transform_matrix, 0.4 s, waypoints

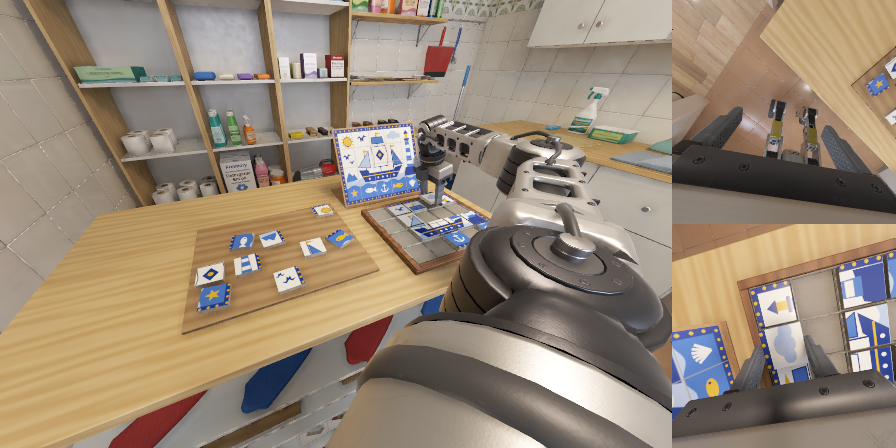R 249 -752 48, -13 -23 -96, -87 50 0, 54. L 377 145 246, 0 0 -100, 0 -100 0, 110. Base. Head -52 36. Camera 95 -69 389, 50 -64 -58, -78 -62 0
right matrix: -0.480 -0.867 -0.134 0.249 -0.837 0.498 -0.228 -0.752 0.265 0.003 -0.964 0.048; gripper: 0.054
left matrix: 1.000 0.001 0.001 0.377 0.001 -1.000 0.000 0.145 0.001 0.000 -1.000 0.246; gripper: 0.110
base: 0.000 0.000 0.000
head: -0.902 0.621

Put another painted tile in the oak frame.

right matrix: -0.476 -0.869 -0.133 0.253 -0.838 0.495 -0.229 -0.751 0.265 0.003 -0.964 0.048; gripper: 0.045
head: -0.896 0.622
